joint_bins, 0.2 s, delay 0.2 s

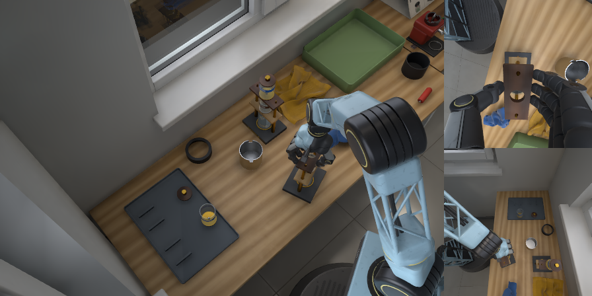R joints 11 22 -36 129 23 35 -58, 414 -326 232, 0 0 -100, 99 -11 0, 51, tips 0 -39 176, 30 35 178, 0 35 178, -30 36 178. Torso joints 532. Camera 340 422 1564, 24 -43 -87, -91 -41 -5

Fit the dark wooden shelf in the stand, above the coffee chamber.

128 128 128 128 128 128 128 61 128 126 129 128 128 128 128 128 128 128 128 129 128
